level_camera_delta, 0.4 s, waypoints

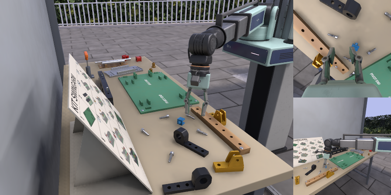R 163 373 677, -7 98 -20, -95 -1 31, 43. Base. Camera 1237, -1 43 91, 100 3 0

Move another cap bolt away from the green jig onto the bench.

R504490566500445498500 B500500500
